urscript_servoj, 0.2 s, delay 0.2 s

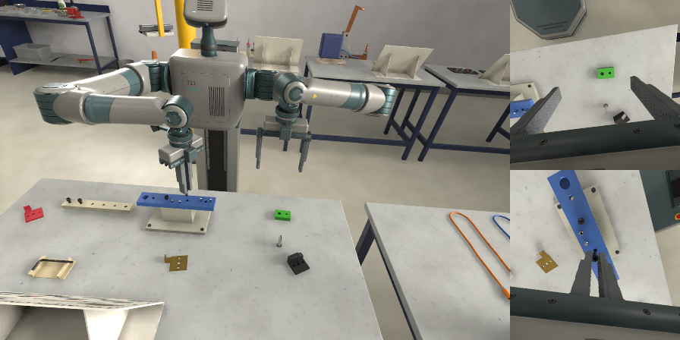R joints 96 17 -87 106 -83 93 -149, 525 6 151, 0 -1 -100, -85 52 0, 12. L joints 104 61 -84 129 107 -99 70, 446 299 209, 0 0 -100, 0 100 0, 128. Torso joints 681. Base. Camera 1182 224 724, -81 0 -59, -5 100 6
servoj([1.6813, 0.2902, -1.5261, 1.8554, -1.4533, 1.6179, -2.5958]) # right
rq_move(232) # right
servoj([1.8113, 1.0620, -1.4681, 2.2537, 1.8607, -1.7351, 1.2211]) # left
rq_move(0) # left
set_torso([0.681])
set_base([0.000, 0.000, 0.0000])

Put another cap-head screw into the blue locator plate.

servoj([1.6569, 0.2902, -1.5419, 1.8619, -1.4819, 1.6023, -2.5915]) # right
rq_move(255) # right
set_base([0.000, 0.000, 0.0003])
